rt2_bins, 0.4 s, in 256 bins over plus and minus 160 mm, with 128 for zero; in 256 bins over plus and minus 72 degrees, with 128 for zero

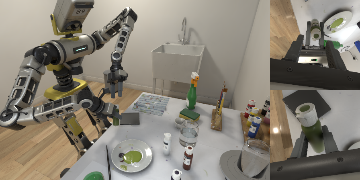R 420 -150 76, 30 61 -74, 94 -5 33, 29. L 387 -87 163, 29 -58 -76, 88 -16 45, 46. Camera 804 -710 556, -40 80 -44, 90 44 -2

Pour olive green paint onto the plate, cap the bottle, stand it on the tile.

0 131 155 129 145 135 126 210 122 173 151 123 154 160 148
